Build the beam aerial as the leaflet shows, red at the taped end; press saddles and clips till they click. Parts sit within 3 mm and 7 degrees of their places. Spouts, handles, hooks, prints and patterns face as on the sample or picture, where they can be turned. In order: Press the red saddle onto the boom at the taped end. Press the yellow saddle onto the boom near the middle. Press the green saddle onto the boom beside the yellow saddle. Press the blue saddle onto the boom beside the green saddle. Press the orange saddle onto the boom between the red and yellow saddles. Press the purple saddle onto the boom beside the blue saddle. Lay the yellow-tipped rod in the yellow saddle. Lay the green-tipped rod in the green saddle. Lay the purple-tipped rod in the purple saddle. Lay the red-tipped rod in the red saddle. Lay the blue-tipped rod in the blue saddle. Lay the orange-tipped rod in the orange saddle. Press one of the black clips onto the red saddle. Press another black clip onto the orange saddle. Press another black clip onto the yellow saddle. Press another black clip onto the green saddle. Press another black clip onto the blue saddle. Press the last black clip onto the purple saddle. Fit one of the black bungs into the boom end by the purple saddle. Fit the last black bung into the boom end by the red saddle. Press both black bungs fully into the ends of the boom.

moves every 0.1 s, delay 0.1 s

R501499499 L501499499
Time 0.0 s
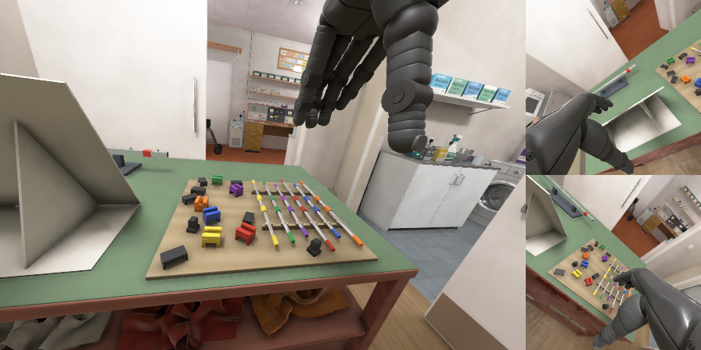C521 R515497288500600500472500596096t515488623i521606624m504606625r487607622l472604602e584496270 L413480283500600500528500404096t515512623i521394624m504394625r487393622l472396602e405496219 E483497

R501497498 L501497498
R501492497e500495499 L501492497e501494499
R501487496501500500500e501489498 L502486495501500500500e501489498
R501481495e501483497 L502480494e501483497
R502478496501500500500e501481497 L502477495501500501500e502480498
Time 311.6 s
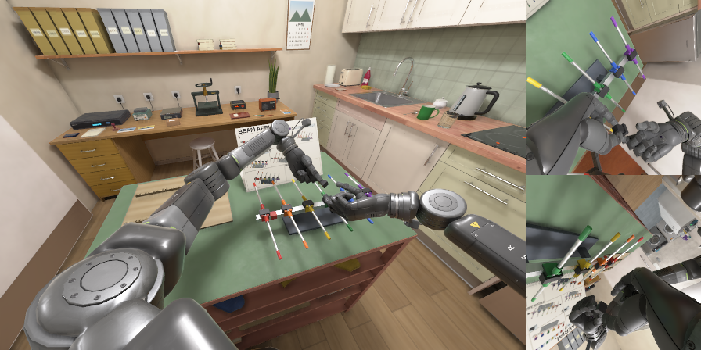C538 R550586346452500587424550458022t515521624i515572625m506544575r490540566l478540560e613570240 L543586360536507407456414476003t515466624i516442625m507455563r490458556l478459551e460574343 E538536

B505485530
B507480540
B509476549
B510472558
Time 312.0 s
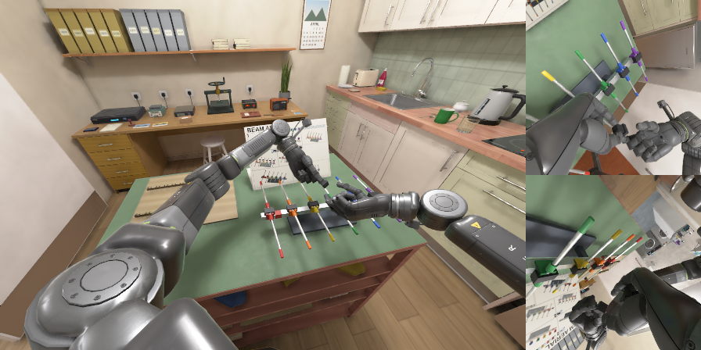C538 R551585346452500587424550458022t515521624i515572625m506544575r490540566l478540560e615570242 L544586360536508407456414476003t515466624i516442625m507455563r490458556l478459551e459574342 E538536

B511470564
B513467571
B514464575
R500499499 B515462579
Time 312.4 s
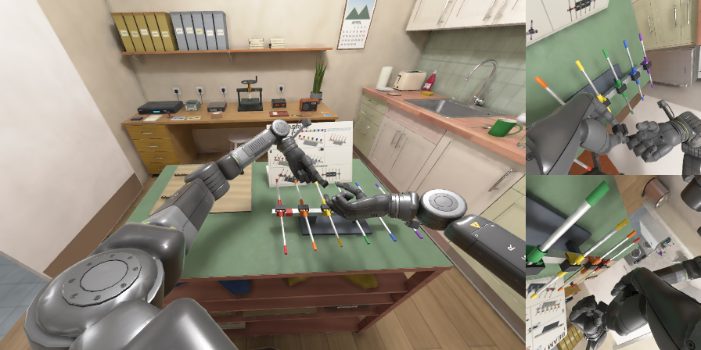C538 R551585346451500587424550458022t515521624i515572625m506544575r490540566l478540560e614570240 L544586360536508407456414476003t515466624i516442625m507455563r490458556l478459551e460574343 E538536

B515461580
B516461582
B516461583
B515462581
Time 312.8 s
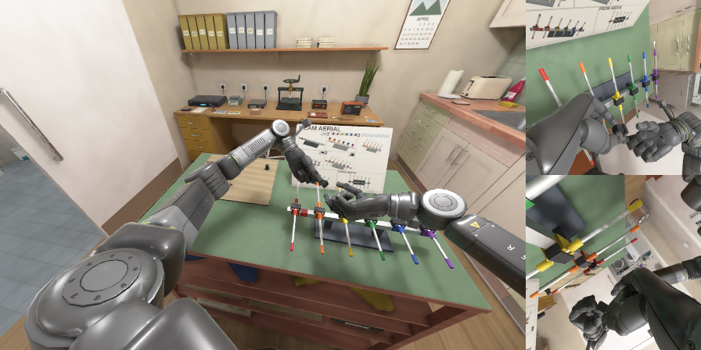C538 R550585346451500587424550458022t515521624i515572625m506543575r490540566l478540560e613570241 L543586360536508407456414476003t515466624i516442625m507455563r490458556l478459551e459574344 E538536

B514463577
B513466571
B512469565
B511472560
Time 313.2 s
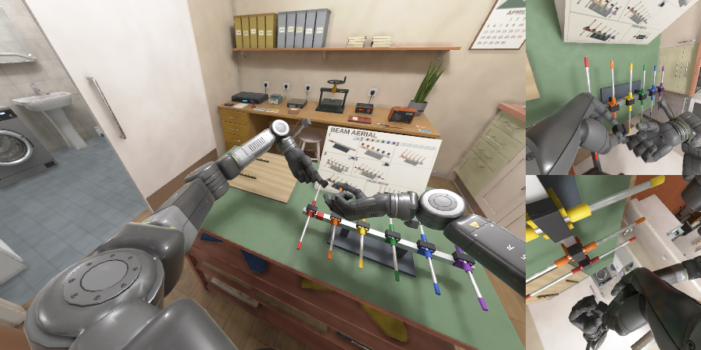C538 R550585346452500587424550458022t515521624i515572625m506544575r490540566l478540560e614570243 L543586360536508407456414476003t515466624i516442625m507455563r490458556l478459551e458574342 E538536

B509475552
B507479543
B505484532
B504489523
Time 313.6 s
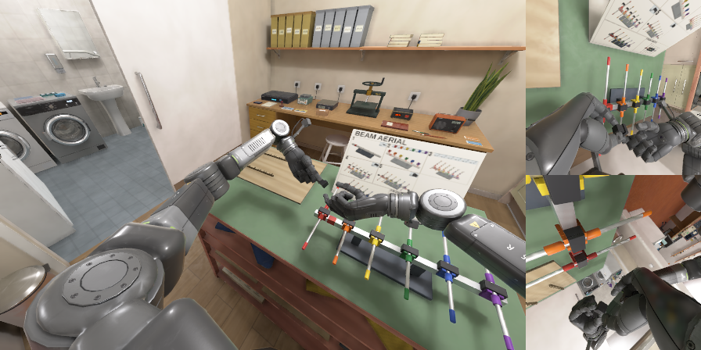C538 R550585346451500587424550458022t515521624i515572625m506543575r490540566l478540560e612570240 L543586360536508407456414476003t515466624i516442625m507455563r490458556l478459551e459574343 E538536

B502495512
hold
hold
Lt503487496
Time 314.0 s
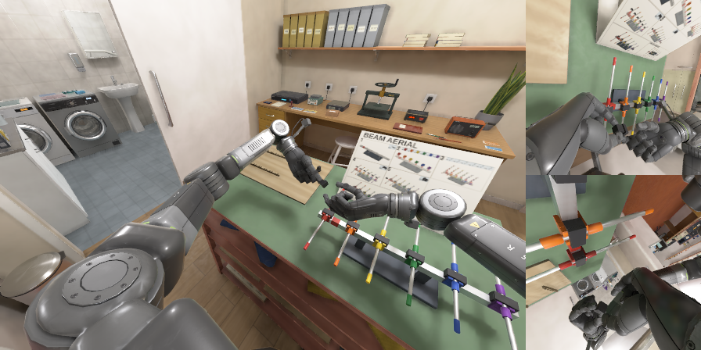C538 R550586346452500587424550458022t515521624i515572625m506544575r490540566l478540560e613570240 L543586360536508407456414476003t515466624i516442625m507455563r490458556l478459551e459574343 E538536

hold
hold
E498500
E482500
